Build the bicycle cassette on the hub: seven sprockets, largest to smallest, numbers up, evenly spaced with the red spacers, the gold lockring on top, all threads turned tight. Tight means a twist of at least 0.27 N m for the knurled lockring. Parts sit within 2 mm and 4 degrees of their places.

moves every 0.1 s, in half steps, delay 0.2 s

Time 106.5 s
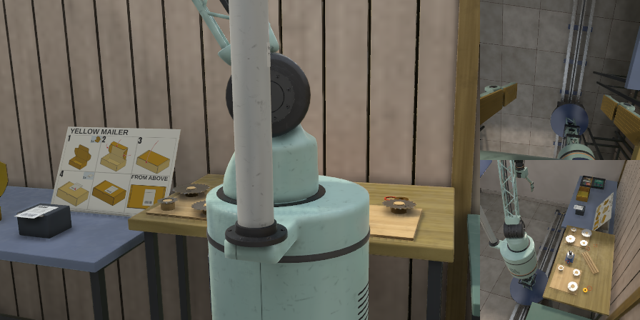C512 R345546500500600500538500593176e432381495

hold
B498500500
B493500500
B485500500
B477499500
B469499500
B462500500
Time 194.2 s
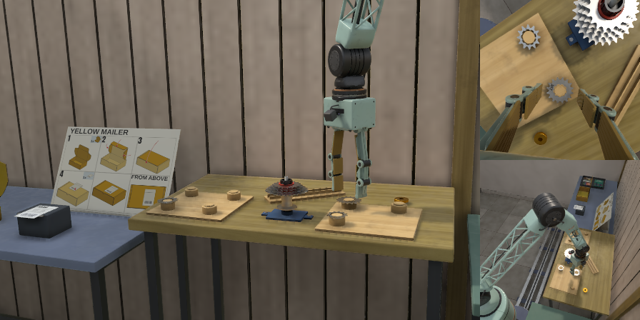C512 R568601612500600500450500587083e588414557

R502520500
R502516500
R500508500
R500502500
R500500500500500500472
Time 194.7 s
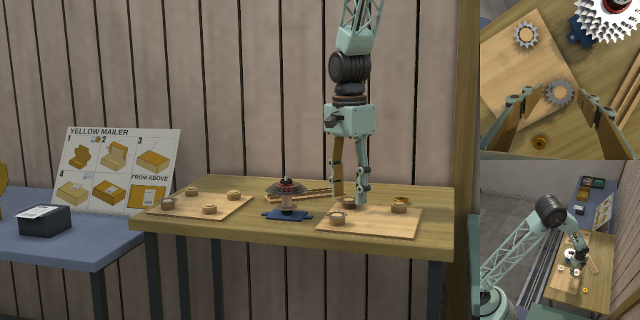C512 R568606612500600500451500587083e587417559

R500502500
hold
hold
hold
hold
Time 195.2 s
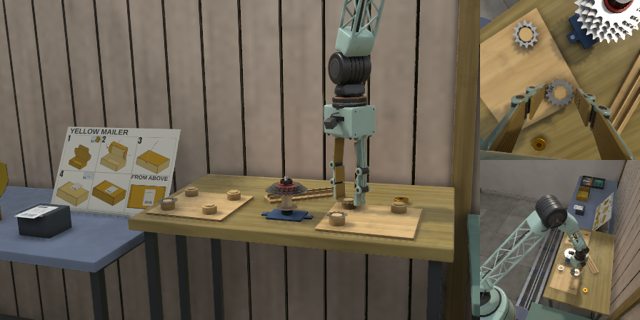C512 R568606612500600500451500587064e587417560

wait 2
R500486500
R498470500
R488442496
R472426496500498500500
R445424490
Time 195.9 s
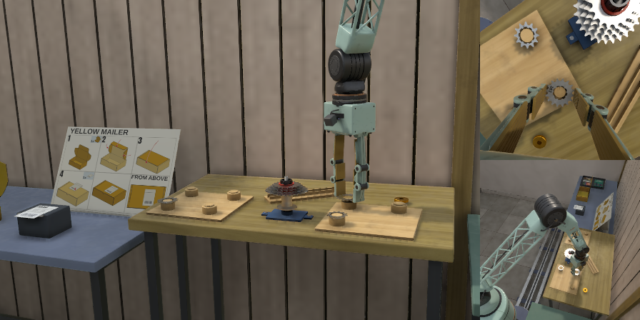C512 R568603612500600500451500587064e587415558

R417440484498496500500
R400460480
R394472481498494500500
R396478481500494502500
R402482482499496504500
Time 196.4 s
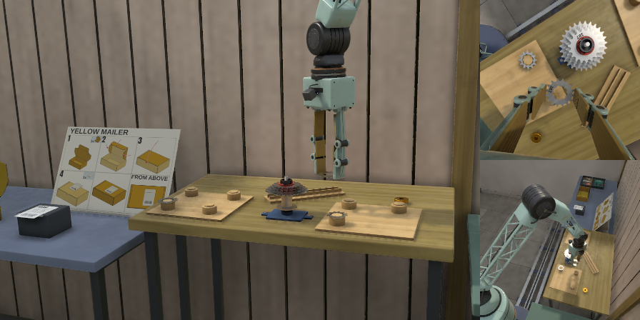C512 R551586608501600500449500586064e580406545

R416484482499496504500
R433492486
R459506492
R482516497
R496516499
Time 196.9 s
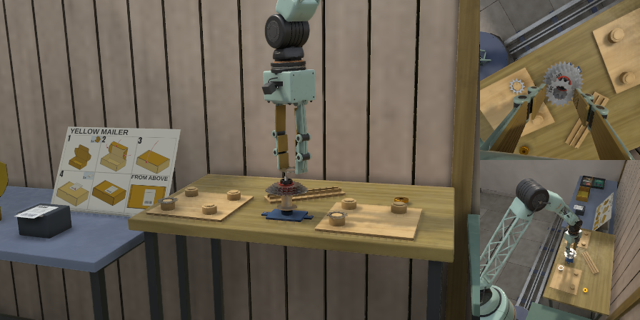C512 R527581604502600500445501584064e567407539

R500508500
hold
hold
hold
R500508500
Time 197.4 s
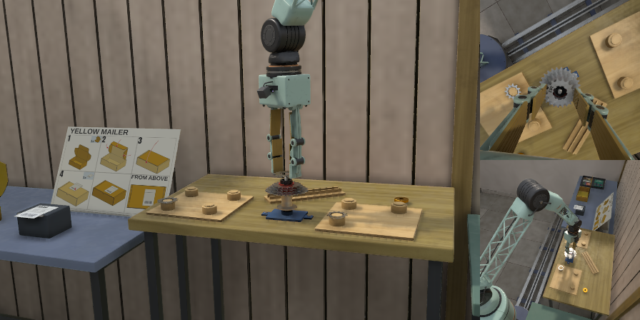C512 R525584604500600500445500584064e566408540

R500516500500498500500
R500518500
R502516500
R502512500
R500510500
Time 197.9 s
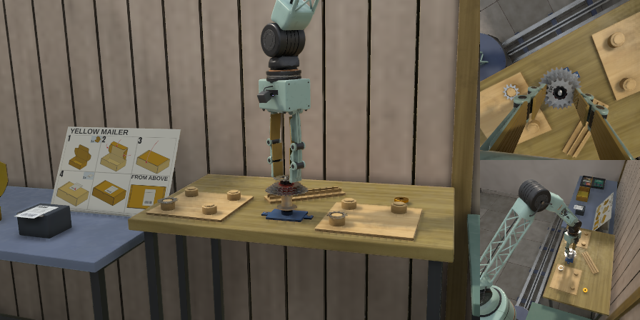C512 R525587603500600500444500583064e565410542

hold
hold
R500500500
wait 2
R500504500
R500506500
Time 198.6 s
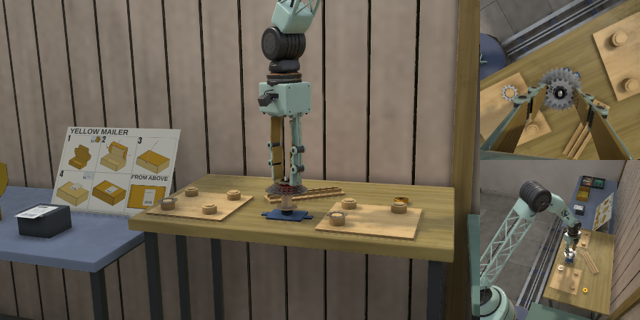C512 R525589603500600500445500583064e565411542

R500508500
R500506500
hold
hold
R500502500500500500519
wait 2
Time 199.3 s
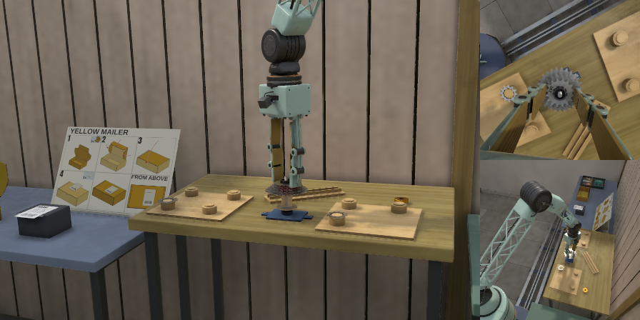C512 R525590604500600500445500583064e564412543

hold
hold
hold
R500494500
R498482500
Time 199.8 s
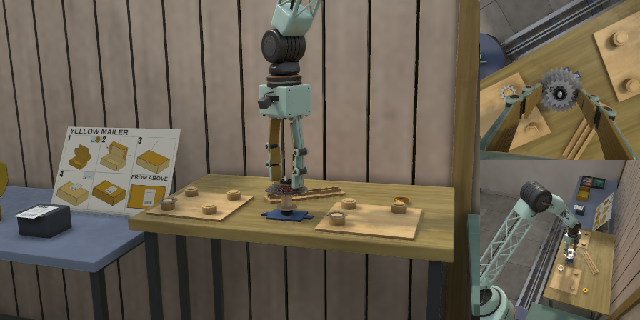C512 R525590604500600500445500583083e564412543

R483470504500502500500
R460462510500504500500
R433472519500504500492
R412494524500504500500
R401512526500506500500
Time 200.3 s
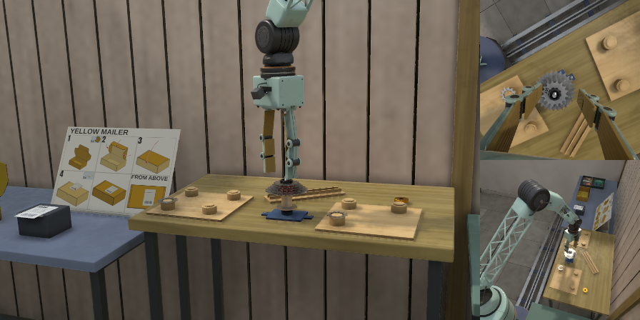C512 R519583605500600500446500584083e564410541

R397520528500508500500
R397518528502506502500
R397518528503506505500
R395518527503506505500
R395518527503506505500
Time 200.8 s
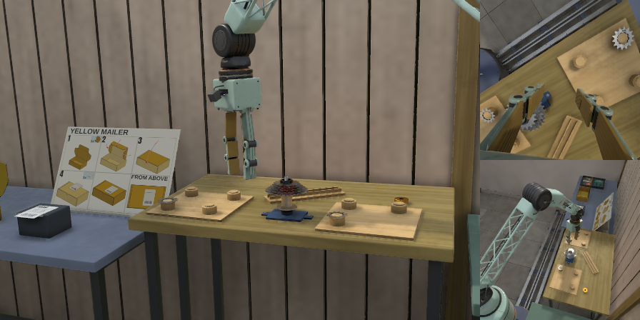C512 R492586612502600499451502587075e549423544

R397520528501506504500
R397518528501506504500
R399518528503506505500
R399518526503506505500
R407518525503506505500
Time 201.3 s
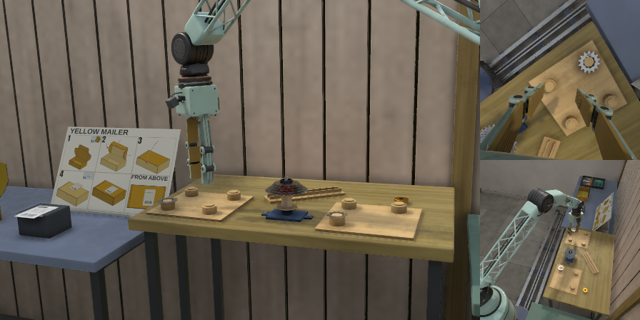C512 R465590620502600498457502590075e533441547

R420520523503506505500
R439524517503504505500
R460530512
R479532507
R492528503
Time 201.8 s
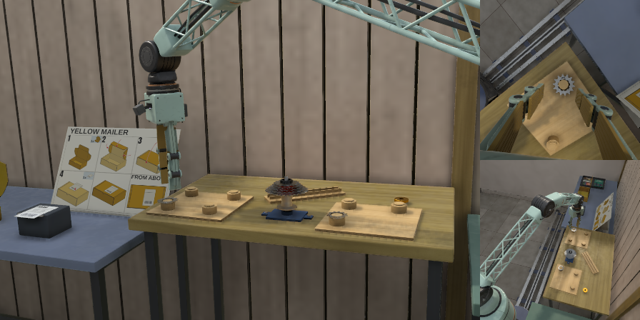C512 R444595625502600499461501592075e521462550

R498518502
hold
R500504500
R500500500
hold
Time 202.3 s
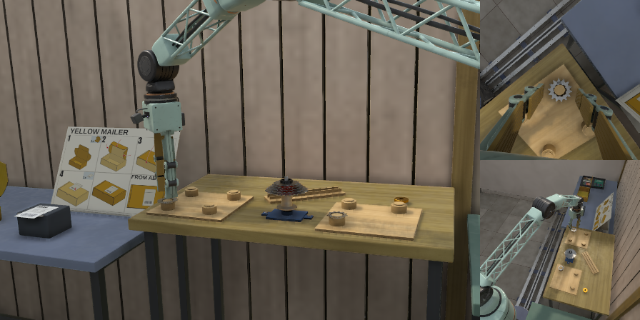C512 R442600626500600500461500592075e519467551

hold
R500508500
R500516500
R500522500
R500520500
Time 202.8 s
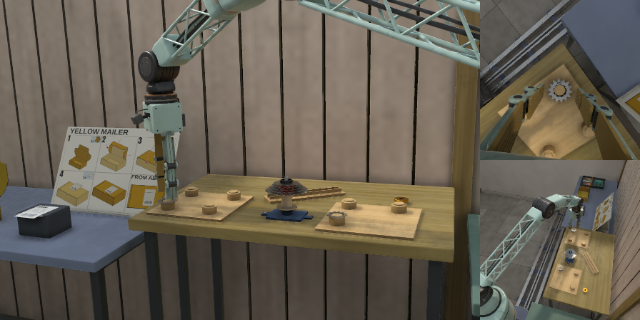C512 R442602626500600500461500592075e519467551

R500514500
R500508500
hold
R500502500500500500472
hold
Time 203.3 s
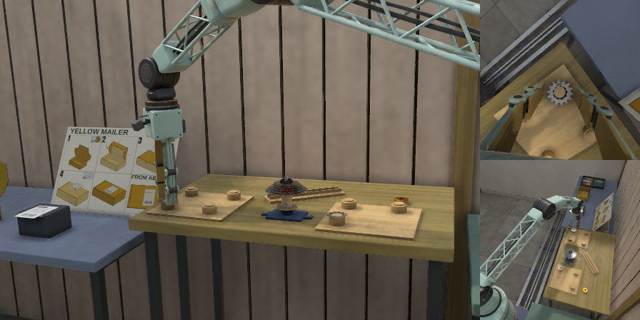C512 R442605626500600500461500592075e518469551

hold
hold
hold
hold
hold
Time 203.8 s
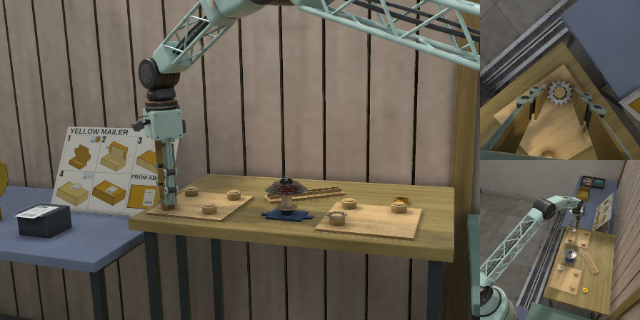C512 R442605626500600500461500592057e518469551

hold
R502486500
R508472499
R529456492500502500500
R557454484
R584456478498504500500
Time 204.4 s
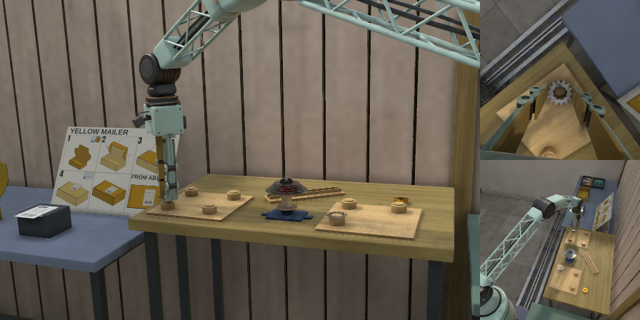C512 R443601625500600500461500592056e519467551

R601468474498506498500
R607476473496506497500
R605476471497506495500
R605476473497506495500
R605478473497506495500
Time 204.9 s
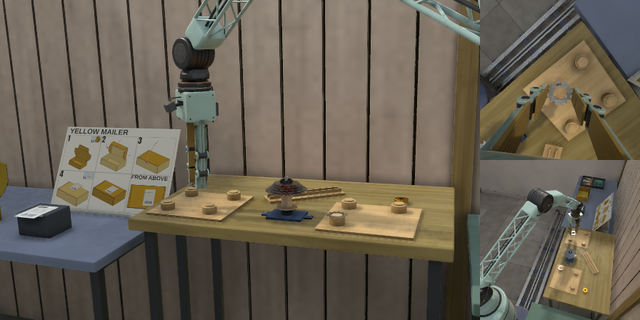C512 R468592619498600502465498594056e533441547

R607476473497506495500
R607476471497506495500
R605476473497506495500
R605478475497506495500
R603478474497506495500
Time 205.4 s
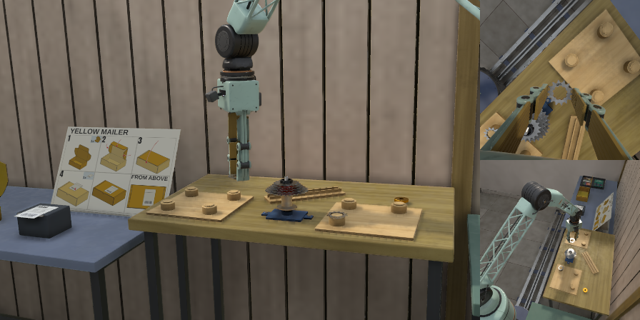C512 R496586611498600502471498596056e549421543

R594480475497506495500
R580484479497506495500
R563492485
R540506492497502495500
R517516496
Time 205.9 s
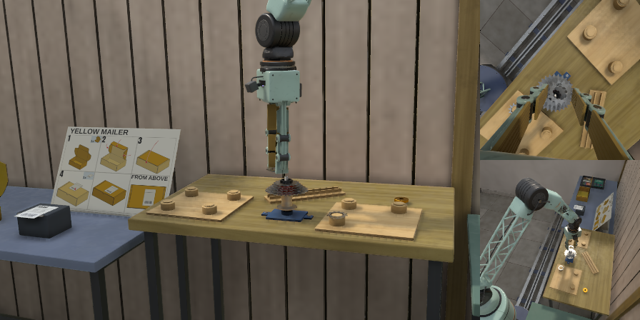C512 R521580604498600501476498597056e565408539

R504516501
hold
R500502500
hold
hold
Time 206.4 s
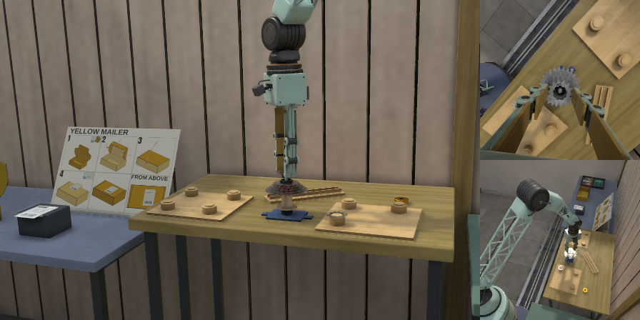C512 R525583603500600500477500597056e566408540

hold
R500506500
R500514502
R500518502
R500516500
R500514498
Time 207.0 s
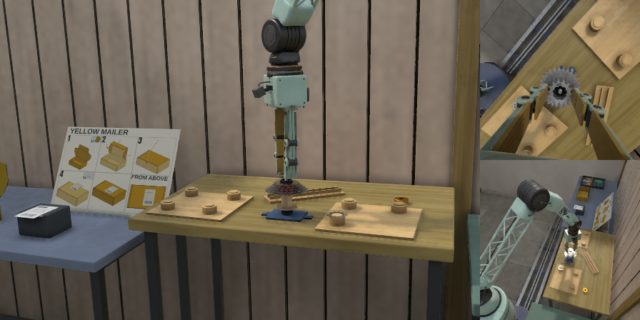C512 R525584604500600500477500597056e566409541

R500512500
R500510500
R500508500
hold
hold
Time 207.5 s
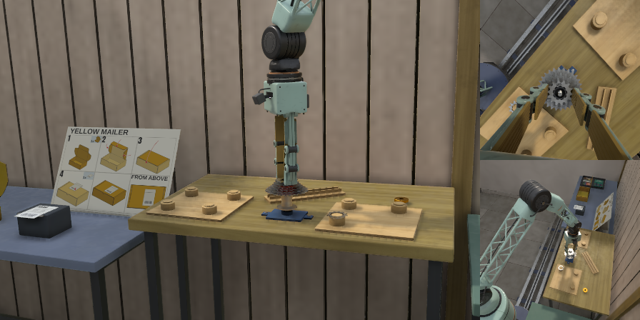C512 R525588603500600500477500597056e565411542

hold
R500502500500500500519
hold
hold
hold
hold
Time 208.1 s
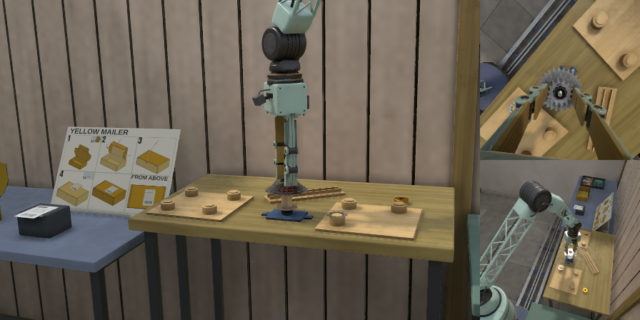C512 R525589603500600500477500597064e565411543

hold
R500496500
R502486500
R507474495
R525468477500502500500
R546468460500504500492
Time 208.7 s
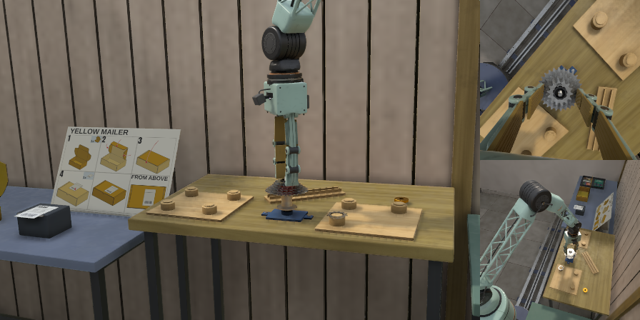C512 R525588603500600500477500597076e565411542

R567484443500506500500
R578502434498508500500
R581514431498508498500
R578522434498508498500
R564540447498506498500
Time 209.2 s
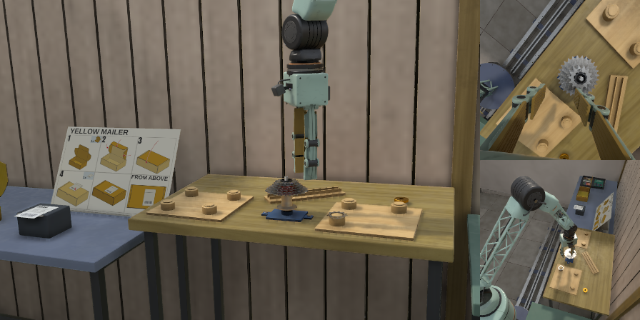C512 R539583592499600501481499598068e574400535

R546558462496504497500
R525562477
R514552488
R505536497
R500522500
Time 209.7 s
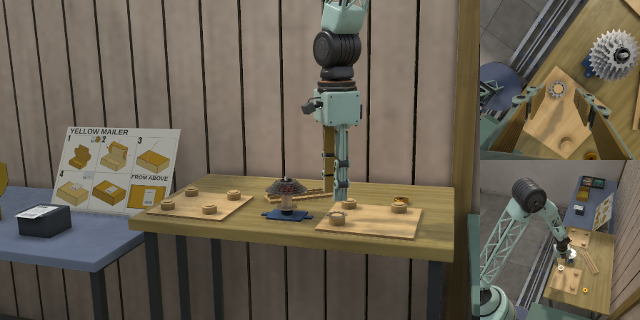C512 R553594579499600501486499599068e577401538

R500510500
R500506500
hold
hold
hold
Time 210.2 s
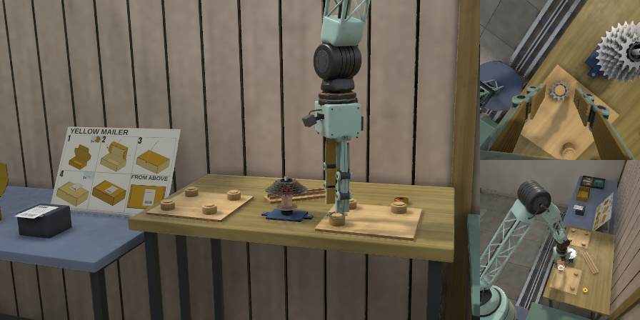C512 R554600579500600500486500599068e575405542

R500506500
R500514500
R500520500
R500520500
R500514500
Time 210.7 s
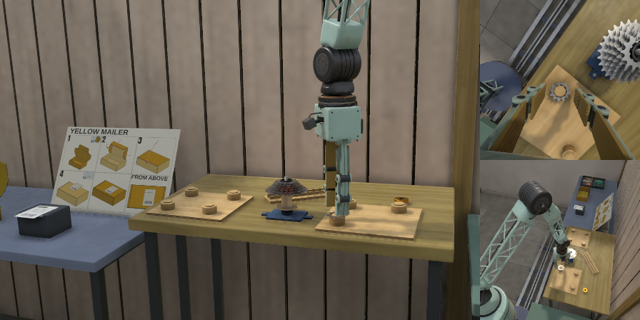C512 R554602579500600500486500599068e574406543

R500508500
hold
R500502500
R500502500500500500472
hold
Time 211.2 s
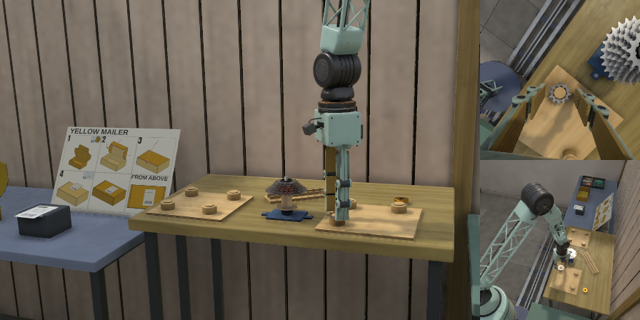C512 R554605579500600500486500599068e573409545

hold
hold
hold
hold
hold
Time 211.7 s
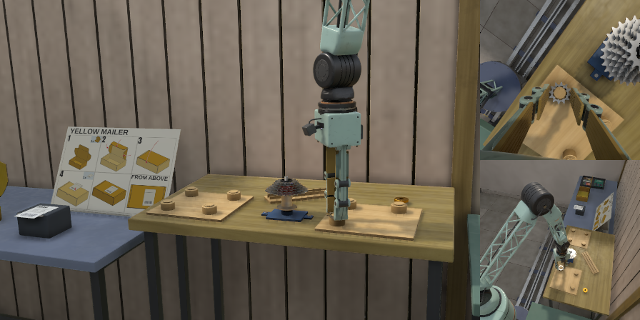C512 R554605579500600500486500599049e573409545

hold
R500486500
R500470500
R498444500500498500500
R491424507500496500500
R473416522498492500500
R452424542498488500500
R433450557498484498500
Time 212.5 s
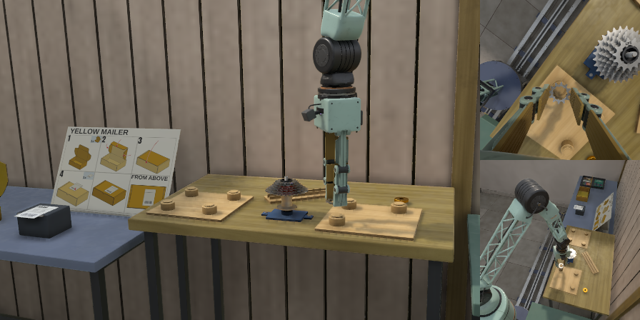C512 R553594579499600501484499599049e577401537

R422472566500482500500
R419488569502480500500
R424490564502480502500
R436494551503484505500
R450500541503488505500
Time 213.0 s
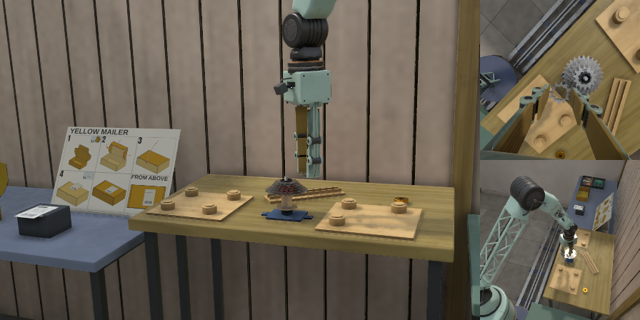C512 R536581594501600499470502595049e572402535

R468510526504492503500
R486520512
R495518503
hold
R500502498
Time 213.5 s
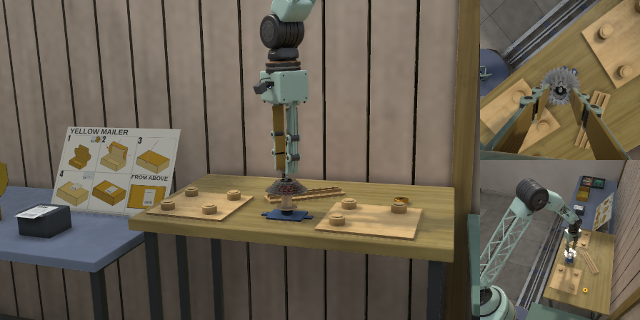C512 R525582604501600500461501592049e566408539

hold
hold
hold
R500508500
R500516500
R500518500
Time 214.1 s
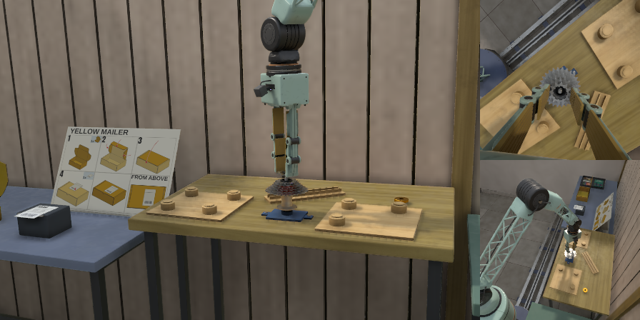C512 R525583603500600500461500592049e566408540

R500516500
R500512500
R500510500
R500504500
hold
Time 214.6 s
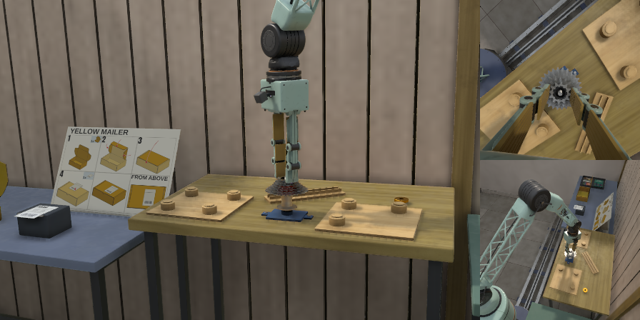C512 R525587603500600500461500592049e565410542

hold
R500502500500500500519
hold
hold
hold
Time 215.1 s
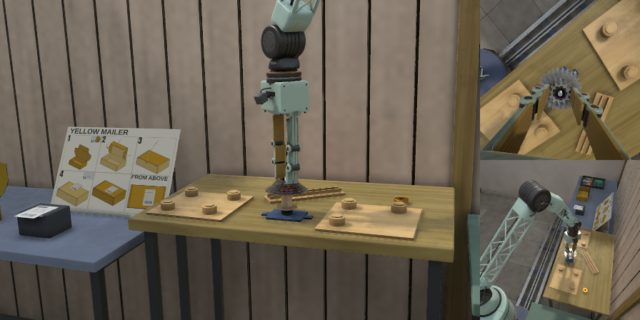C512 R525588603500600500461500592061e565410542

hold
hold
R502492500
R502482500
R520476505
R547480513500502500500
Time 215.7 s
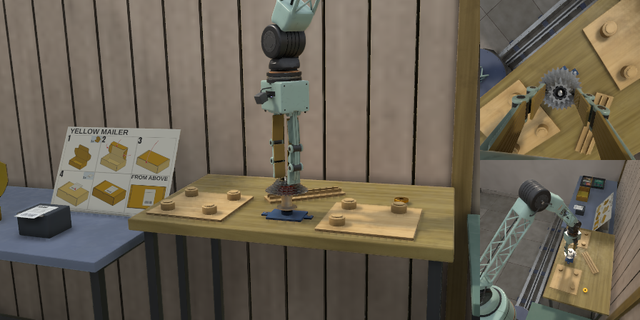C512 R525587603500600500461500592068e565410542

R574492519498502500484
R592508523498502500500
R600520524500504500500
R602522525500504500500
R602522525500504498500
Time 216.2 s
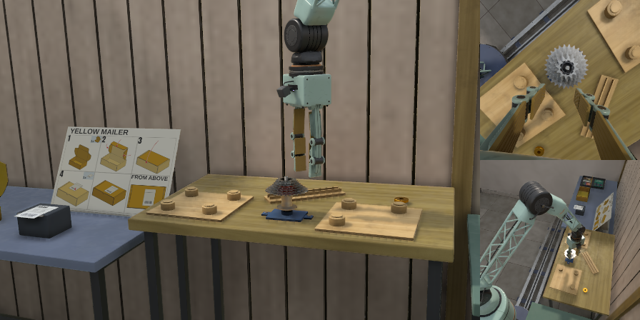C512 R542585608500600500462500593065e574407543

R599522526
R600522524501504496500
R600520522
R602522525503504496500
R602522525
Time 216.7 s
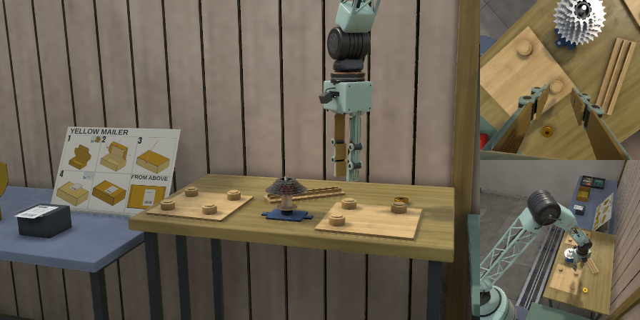C512 R572591615499600499465500594052e593408553

R600522524500504498500
R598522524
R588520521501502496500
R574518517501502496500
R557524514
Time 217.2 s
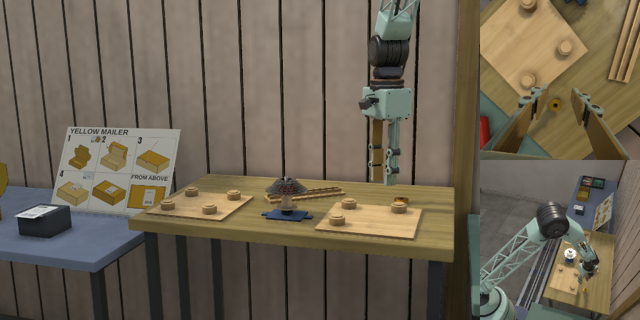C512 R596597621498600499468500595052e607411559

R537532509503502496500
R518530505
R506522503
R500516500500500498500
R500510500
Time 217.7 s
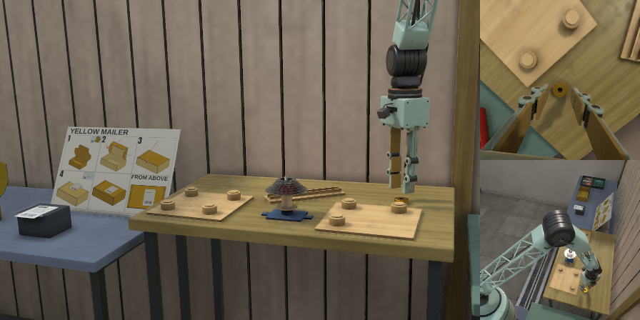C512 R608604624499600500470500595052e615417566

hold
hold
hold
R498508500
R498516500
R500520502
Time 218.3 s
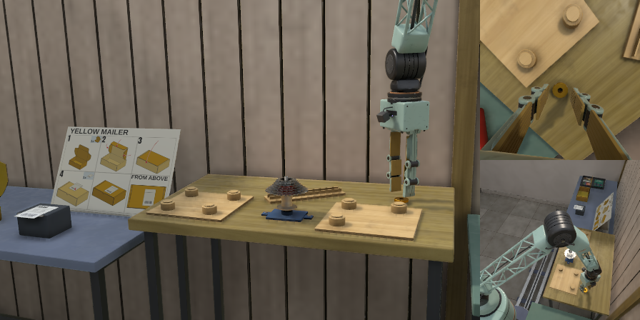C512 R608605624500600500469500595052e614418567

R500518500
R500514500
R500508500
R500504500
R500502500500500500476
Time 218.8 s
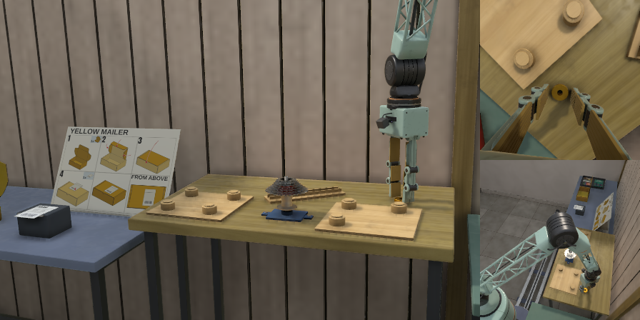C512 R608610624500600500469500595052e614421569

hold
hold
hold
hold
hold
